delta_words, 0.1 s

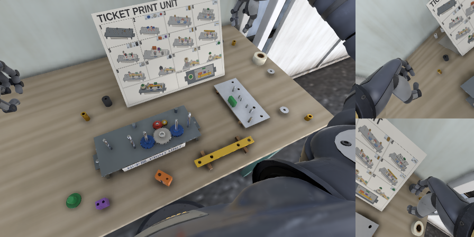R 225 340 611, -6 100 -4, -48 1 88, 37, tips 15 20 124, 24 73 125, 6 73 125, -10 40 66, -21 39 59. L -368 317 253, 0 100 0, 25 0 -97, 11, tips 18 -29 106, 18 -65 108, 7 -44 74, -10 -40 66, -22 -39 60. Base. Head -25 57. Camera 1369, 0 84 54, 100 0 0

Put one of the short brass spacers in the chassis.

R right 11 up 1 away 29 tipaway 1 cw 9 tipright 1 open 1t500499500i500500500m500500500l500500500 L right 0 close 1t500500500i500500500m500500500r500500499l500500500
